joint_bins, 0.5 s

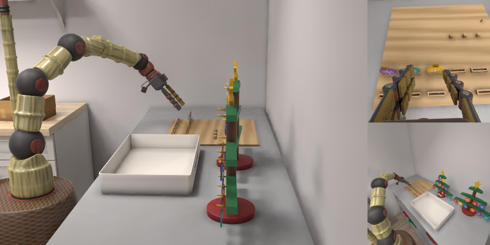R joints -44 13 35 61 -43 56 80, 674 402 963, 61 -19 -77, -29 -96 1, 56. Torso joints 14. Base. Camera 351 -1554 1410, 17 95 -26, 98 -18 -3

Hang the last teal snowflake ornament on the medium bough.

120 151 120 108 129 136 131 109 128 128 128 128
